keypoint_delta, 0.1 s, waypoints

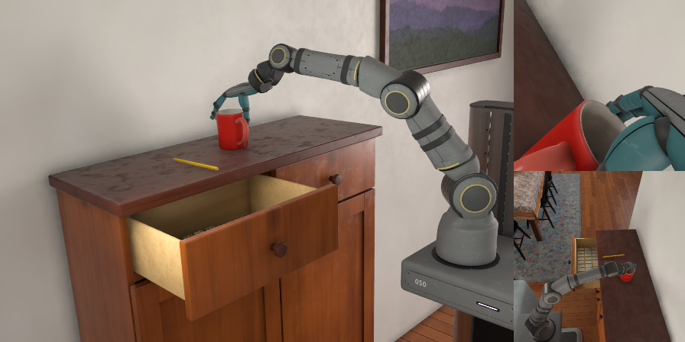R -82 277 1423, -24 97 9, -91 -25 33, 79, tips 12 -6 104, 17 89 104, 3 81 106. Camera 1520, -1 28 96, 100 5 0

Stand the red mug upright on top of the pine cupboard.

R502505500485497505511504494t501534501i499478504m500490500
